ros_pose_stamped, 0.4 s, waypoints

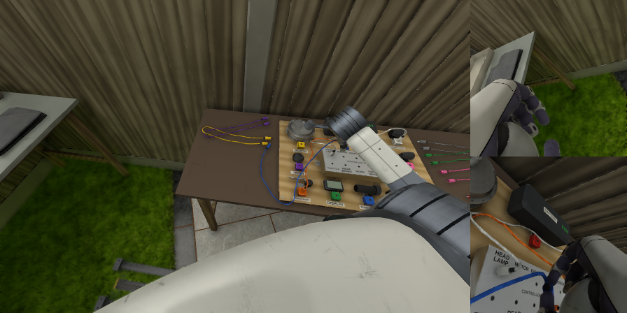R 344 -552 954, -29 -27 -92, 62 -78 4, 2, tips 17 35 107, 18 58 109, 7 45 63, -10 43 56, -22 42 50. L 391 469 1136, 0 0 -100, -100 1 0, 10, tips 17 -29 107, 18 -65 108, 6 -43 74, -10 -40 66, -21 -40 59. Base. Head -22 55. Camera 117 -27 1474, 53 -22 -82, -38 -93 0
right_pose: {position: {x: 0.3443, y: -0.5519, z: 0.9537}, orientation: {x: 0.926, y: 0.320, z: -0.183, w: 0.083}}
right_gripper: {position: 0.0017}
right_thumb: {thumb_x: 0.0171, thumb_y: 0.0349, thumb_z: 0.1072}
right_index: {index_x: 0.0182, index_y: 0.0579, index_z: 0.1087}
right_middle: {middle_x: 0.0067, middle_y: 0.0454, middle_z: 0.0628}
right_ring: {ring_x: -0.0101, ring_y: 0.0432, ring_z: 0.0557}
right_little: {little_x: -0.0218, little_y: 0.0417, little_z: 0.0505}
left_pose: {position: {x: 0.3905, y: 0.4690, z: 1.1364}, orientation: {x: -0.705, y: 0.709, z: -0.001, w: 0.002}}
left_gripper: {position: 0.0098}
left_thumb: {thumb_x: 0.0174, thumb_y: -0.0290, thumb_z: 0.1066}
left_index: {index_x: 0.0179, index_y: -0.0647, index_z: 0.1078}
left_middle: {middle_x: 0.0062, middle_y: -0.0431, middle_z: 0.0744}
left_ring: {ring_x: -0.0097, ring_y: -0.0401, ring_z: 0.0659}
left_little: {little_x: -0.0215, little_y: -0.0395, little_z: 0.0594}
base: {forward: 0.0000, left: 0.0000, turn_left: 0.000}
head: {pan: -0.387, tilt: 0.959}

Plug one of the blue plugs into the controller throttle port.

right_pose: {position: {x: 0.3401, y: -0.5524, z: 0.9624}, orientation: {x: 0.950, y: 0.308, z: -0.039, w: 0.036}}
right_gripper: {position: 0.0000}
right_thumb: {thumb_x: 0.0194, thumb_y: 0.0510, thumb_z: 0.0973}
right_index: {index_x: 0.0217, index_y: 0.0419, index_z: 0.0987}
right_middle: {middle_x: 0.0067, middle_y: 0.0446, middle_z: 0.0628}
right_ring: {ring_x: -0.0102, ring_y: 0.0435, ring_z: 0.0556}
right_little: {little_x: -0.0213, little_y: 0.0417, little_z: 0.0504}
left_pose: {position: {x: 0.3907, y: 0.4692, z: 1.1365}, orientation: {x: -0.701, y: 0.713, z: -0.003, w: 0.000}}
left_gripper: {position: 0.0100}
left_thumb: {thumb_x: 0.0172, thumb_y: -0.0289, thumb_z: 0.1066}
left_index: {index_x: 0.0174, index_y: -0.0645, index_z: 0.1079}
left_middle: {middle_x: 0.0060, middle_y: -0.0434, middle_z: 0.0746}
left_ring: {ring_x: -0.0101, ring_y: -0.0403, ring_z: 0.0659}
left_little: {little_x: -0.0214, little_y: -0.0389, little_z: 0.0601}
base: {forward: -0.0004, left: -0.0006, turn_left: 0.000}
